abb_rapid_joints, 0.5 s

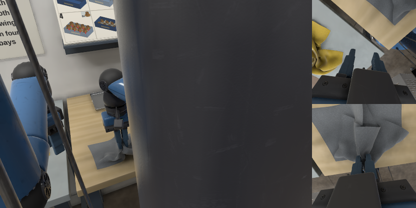R joints -37 1 102 0 -102 37, 367 0 62, 0 0 -100, 1 -100 0, 10. L joints -3 -6 118 0 -111 -57, 386 201 108, 0 0 -100, -87 -50 0, 41. Torso joints 802. Base. Camera -201 89 500, 83 -32 -47, -38 -92 -5
T_ROB_R: MoveAbsJ [-37.0,0.6,101.7,-0.2,-102.4,36.6], vmax, fine, tool0;
T_ROB_R: g_MoveTo 10.3;
T_ROB_L: MoveAbsJ [-2.9,-6.3,117.6,-0.2,-111.2,-57.3], vmax, fine, tool0;
T_ROB_L: g_MoveTo 41.3;
Set_torso [801.6];
Set_base [0.0,0.0,0.0];

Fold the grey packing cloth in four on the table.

T_ROB_R: MoveAbsJ [-38.2,-1.1,100.5,-0.1,-99.3,37.8], vmax, fine, tool0;
T_ROB_R: g_MoveTo 6.3;
Set_base [0.0,0.1,0.0];
